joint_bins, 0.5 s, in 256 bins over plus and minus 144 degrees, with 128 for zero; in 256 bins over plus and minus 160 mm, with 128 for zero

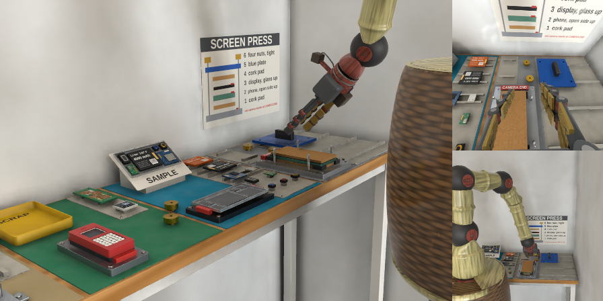R joints 38 4 85 71 133 29 14, 556 -287 95, 69 -10 -71, -6 -99 8, 62. Torso joints 418. Base. Camera -94 852 366, 60 -76 -25, -79 -61 -2

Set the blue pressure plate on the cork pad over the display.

131 147 109 122 109 126 146 74 128 128 128 128
